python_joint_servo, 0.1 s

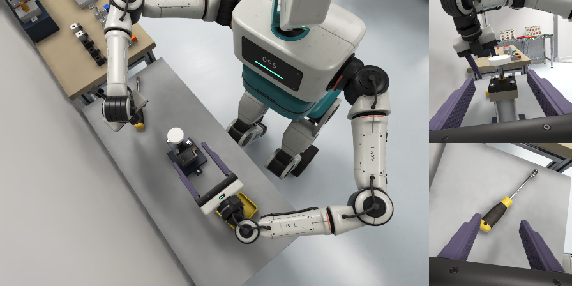R joints 118 30 -121 83 -75 106 -43, 472 -306 112, -21 -44 -87, -98 11 18, 67. L joints 79 39 -91 81 -2 59 -100, 476 -21 174, -21 -98 0, -98 21 1, 90. Torso joints 244. Base. Camera 592 265 961, -23 -31 -92, -66 75 -9
right.servo_j([2.057, 0.527, -2.106, 1.447, -1.301, 1.851, -0.748])
right.gripper.move(0.067)
left.servo_j([1.383, 0.678, -1.582, 1.421, -0.033, 1.034, -1.737])
left.gripper.move(0.090)
torso.move(0.244)
base.move(0.000, 0.000, 0.000)

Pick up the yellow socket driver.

right.servo_j([2.015, 0.459, -2.164, 1.339, -1.272, 1.861, -0.568])
right.gripper.move(0.063)
left.servo_j([1.382, 0.677, -1.582, 1.419, -0.033, 1.035, -1.738])
